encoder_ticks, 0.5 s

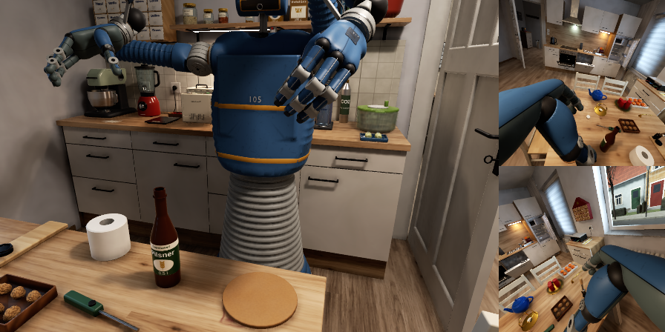R joints 138 83 64 140 -124 -81 133, 603 -420 1265, 64 38 -67, 51 -86 0, 154, tips 26 -17 196, 37 167 199, 7 168 200, -22 168 194. L joints 153 -12 -23 115 101 -49 -61, 704 222 1219, 12 -65 -75, -97 -22 3, 110, tips 26 -6 198, 37 -140 200, 7 -144 199, -22 -144 194. Torso joints 306. Camera 1414 344 1293, -91 -27 -32, -28 96 0
3623,2997,2777,3644,633,1126,3566,154,26,-17,196,37,167,199,7,168,200,-22,168,194,3786,1917,1782,3355,3194,1488,1351,110,26,-6,198,37,-140,200,7,-144,199,-22,-144,194,306

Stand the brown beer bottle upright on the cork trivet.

3624,2998,2778,3646,634,1125,3567,154,26,-17,196,37,167,199,7,168,200,-22,168,194,3714,1945,1854,3265,3217,1434,978,74,26,-26,198,37,-124,200,7,-127,200,-22,-127,194,306
